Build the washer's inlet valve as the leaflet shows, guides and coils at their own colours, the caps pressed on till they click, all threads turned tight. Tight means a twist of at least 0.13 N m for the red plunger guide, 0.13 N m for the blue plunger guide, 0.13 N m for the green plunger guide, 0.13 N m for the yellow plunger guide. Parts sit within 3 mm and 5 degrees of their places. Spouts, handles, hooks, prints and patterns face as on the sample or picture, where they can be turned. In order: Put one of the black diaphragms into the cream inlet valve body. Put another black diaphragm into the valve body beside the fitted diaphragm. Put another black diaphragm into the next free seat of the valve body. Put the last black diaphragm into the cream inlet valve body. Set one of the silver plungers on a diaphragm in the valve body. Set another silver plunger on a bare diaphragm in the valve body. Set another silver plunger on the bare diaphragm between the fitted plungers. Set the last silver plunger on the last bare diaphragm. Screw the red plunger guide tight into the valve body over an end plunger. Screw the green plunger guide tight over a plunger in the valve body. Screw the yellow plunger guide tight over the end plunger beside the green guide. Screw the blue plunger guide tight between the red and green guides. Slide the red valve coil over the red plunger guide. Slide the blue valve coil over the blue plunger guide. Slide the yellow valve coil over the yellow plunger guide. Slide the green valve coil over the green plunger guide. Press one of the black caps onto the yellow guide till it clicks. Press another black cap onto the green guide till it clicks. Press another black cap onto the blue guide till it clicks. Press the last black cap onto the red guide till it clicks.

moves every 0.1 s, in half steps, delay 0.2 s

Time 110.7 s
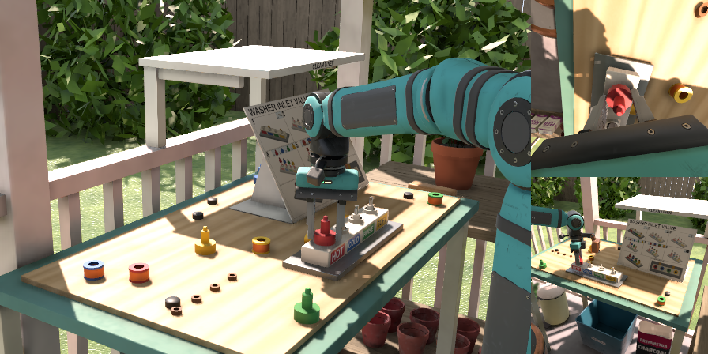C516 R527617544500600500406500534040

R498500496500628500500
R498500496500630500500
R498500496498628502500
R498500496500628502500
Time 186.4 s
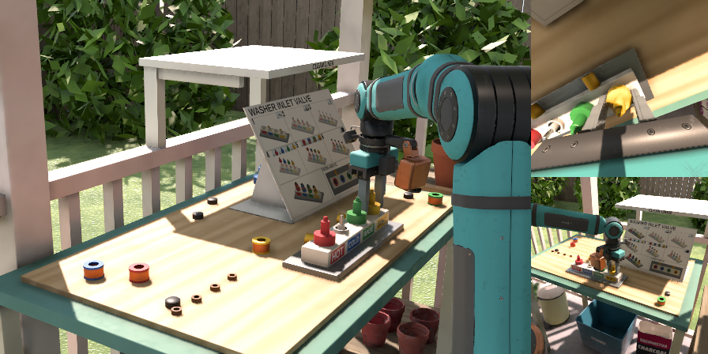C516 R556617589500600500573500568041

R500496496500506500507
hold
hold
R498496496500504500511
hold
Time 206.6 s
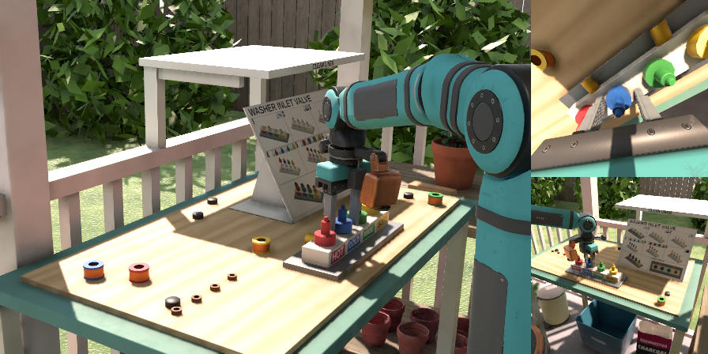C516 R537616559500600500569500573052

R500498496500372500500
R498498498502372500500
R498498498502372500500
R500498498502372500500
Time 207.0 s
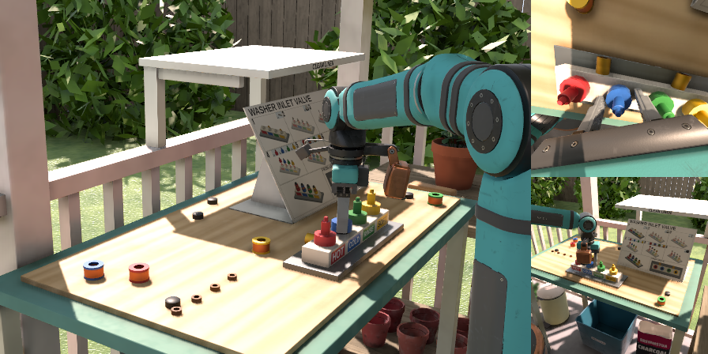C516 R537616559500600499503501600052

R500498498500372500500
R500498498500372500500
R500498498500372500500
R500498498500372502500
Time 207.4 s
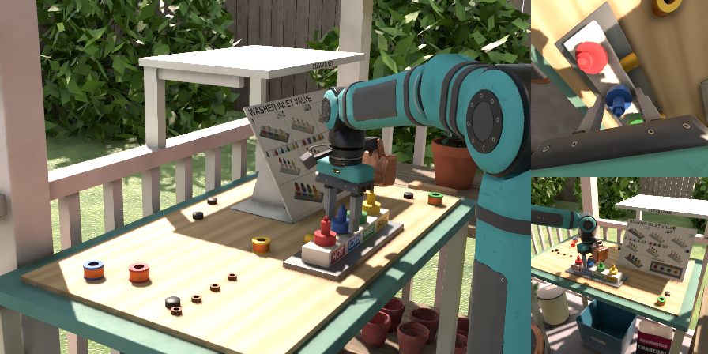C516 R537617559500600500421501561052

R500498498500372502500
R500498498500372502500
R500498498502372502500
R500498498502372502500
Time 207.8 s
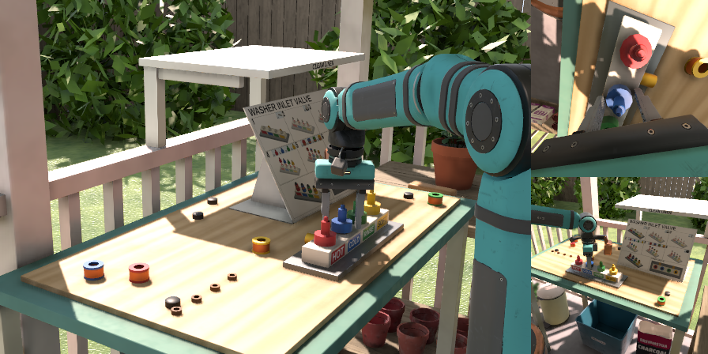C516 R537617559500600499402500482052

R500498498500372500500
R500498498500370500500
R500498498500370500500
R500496498500372502500
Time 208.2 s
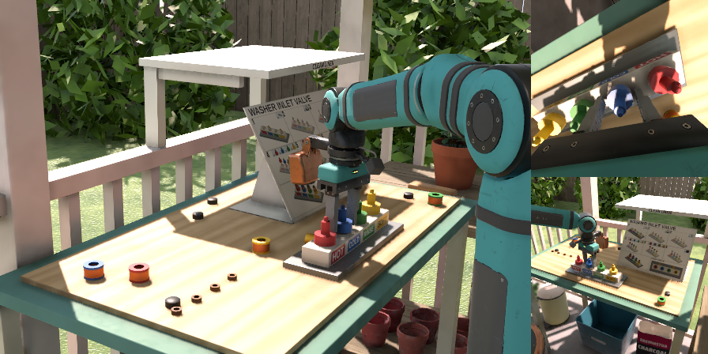C516 R537617559500600500439500421052

R500496498500372500500
R500498498500372500500
R500498498500372500500
R500498498500372500500
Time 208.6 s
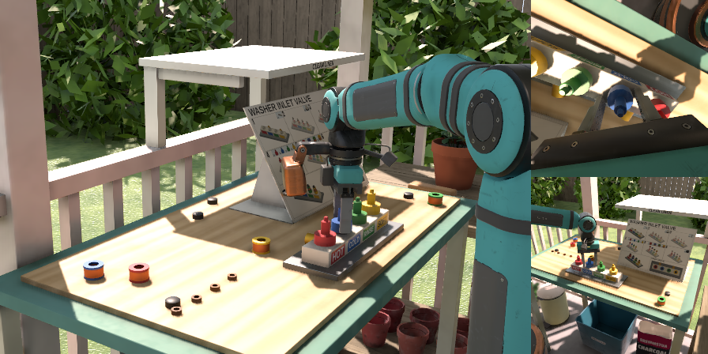C516 R537617559500600500529500404052

R500498498500372500500
R500498498500372500500
R500498498500372500500
R500498498500396500500
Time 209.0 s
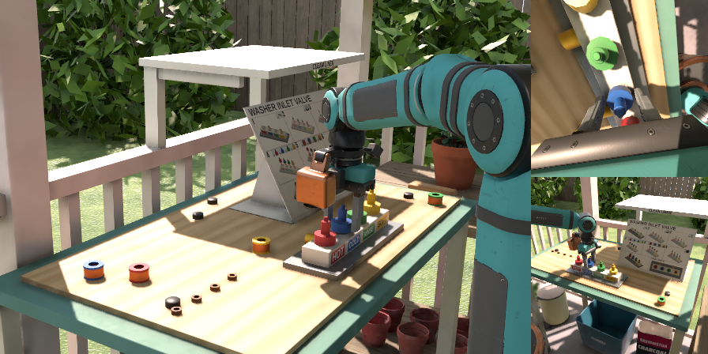C516 R537617559500600500590500457052

R500498498498442500500
R500498498498480500500
hold
hold
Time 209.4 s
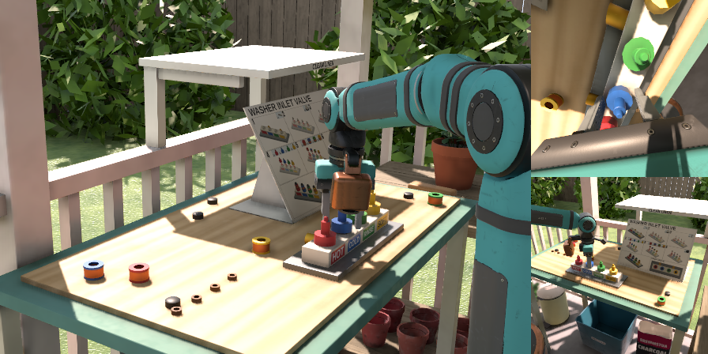C516 R537617559500600499600500503052

R500498498502500500486
R500498498
hold
hold
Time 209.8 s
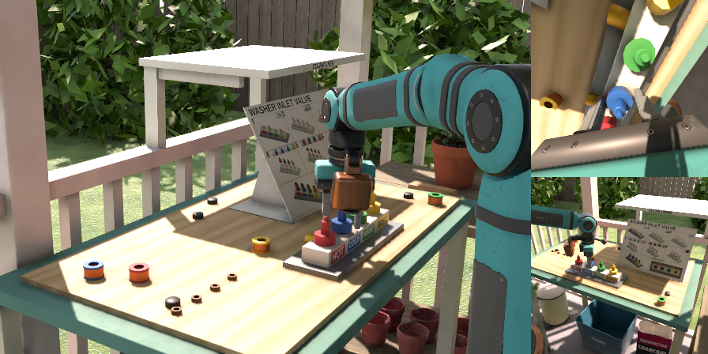C516 R537617559500600500600500503041

hold
R500498498500500500496
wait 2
R500498498500548500500
R500498498500594500500
R500498498500624500500
R500498498500626500500
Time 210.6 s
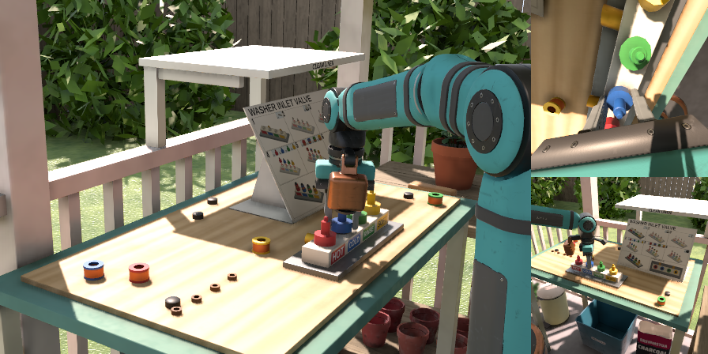C516 R537617559500600500599500486041

R500498498500628500500
R498498498500628500500
R498498498500628500500
R498498498500628500500
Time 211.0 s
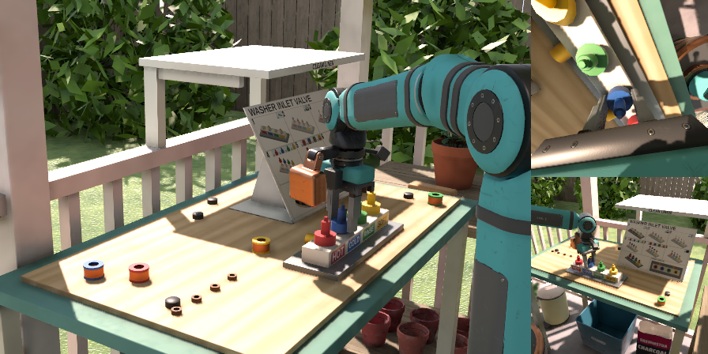C516 R537617559500600500556500417041

R498498500500628500500
R498498500498628500500
R498498500498628500500
R498498500498628500500
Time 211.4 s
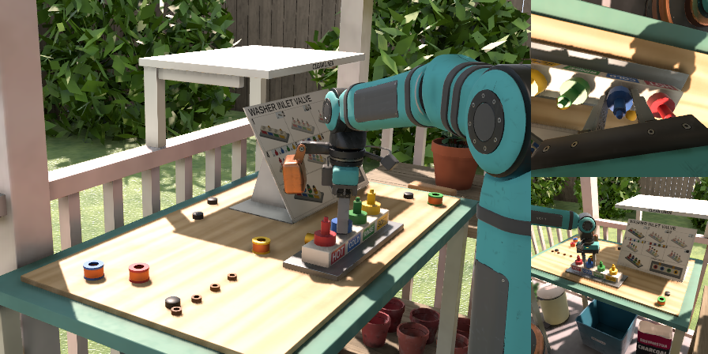C516 R537617559500600500477500403041

R498498502500628500500
R498498502500628500500
R498498502500628500500
R500498502502628500500
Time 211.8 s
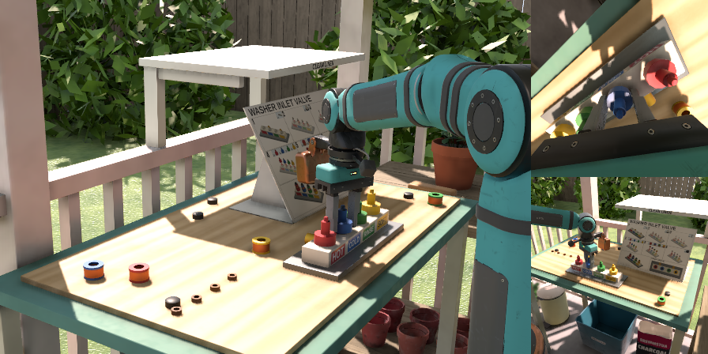C516 R537617558500600500412500452041

R500498502502628500500
R500498502502628500500
R500498502502628498500
R502496502502628498500
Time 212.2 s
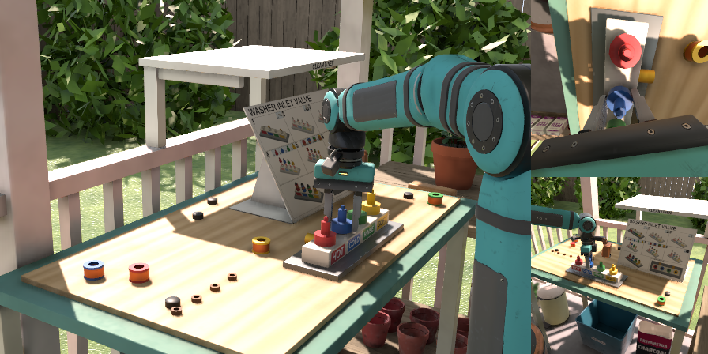C516 R537617558500600499406500533041

R502496502500628498500
R502496502500630498500
R502496500500630498500
R502496500500628498500
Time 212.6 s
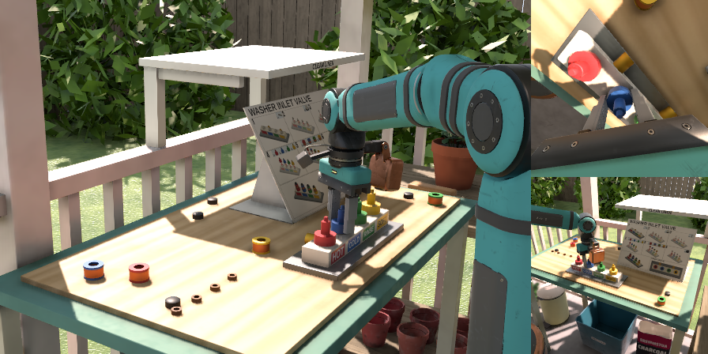C516 R537617559499600500461500592041

R502496500500628498500
R504496500498628498500
R502496498498628498500
R502496498498620498500
